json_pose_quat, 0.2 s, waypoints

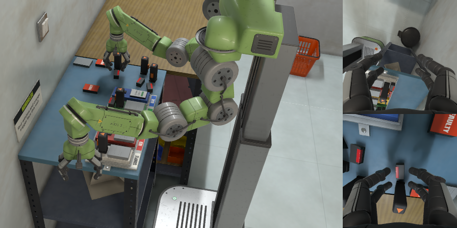R 501 -317 59, 0 1 -100, 98 17 0, 39, tips 19 -27 147, 18 27 146, -18 27 147, -18 -27 147. L 442 406 164, 0 0 -100, 96 27 0, 76, tips 18 46 146, 18 -46 147, -18 -46 147, -18 46 147. Base. Camera 127 1242 1226, 5 -74 -67, -99 -14 9
{"right": {"position": [0.501, -0.317, 0.059], "rotation": [0.004, -0.642, -0.766, -0.002], "gripper": 0.039, "thumb": [0.019, -0.027, 0.147], "index": [0.018, 0.027, 0.146], "middle": [-0.018, 0.027, 0.147], "ring": [-0.018, -0.027, 0.147]}, "left": {"position": [0.442, 0.406, 0.164], "rotation": [0.002, 0.603, 0.798, 0.000], "gripper": 0.076, "thumb": [0.018, 0.046, 0.146], "index": [0.018, -0.046, 0.147], "middle": [-0.018, -0.046, 0.147], "ring": [-0.018, 0.046, 0.147]}, "base": [0.000, 0.000, 0.000]}

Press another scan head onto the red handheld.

{"right": {"position": [0.501, -0.317, 0.052], "rotation": [-0.001, -0.650, -0.760, 0.001]}, "left": {"rotation": [0.002, 0.603, 0.798, -0.001], "gripper": 0.077, "index": [0.018, -0.047, 0.146], "middle": [-0.018, -0.047, 0.146]}}
